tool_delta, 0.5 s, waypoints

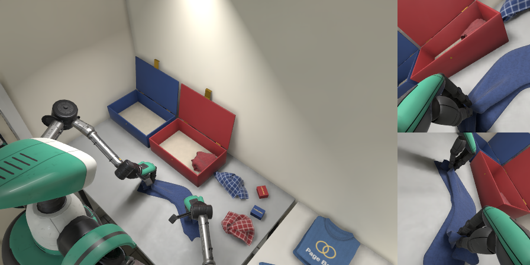R -46 1164 631, 0 100 0, -30 0 95, 0, tips 15 40 126, 23 52 126, 4 52 126, -13 47 122, -28 49 109. L -229 1165 800, 0 100 0, -55 0 -83, 0, tips 16 -37 125, 22 -51 126, 4 -49 127, -12 -47 122, -28 -48 109. Base. Camera 1205, -1 73 69, 100 1 0

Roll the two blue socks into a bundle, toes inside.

R507496506500500500501t503530488i496482493m501491495r500500500l500501500 L496508509t501478492i498512495m501506497r500500500 B500500500
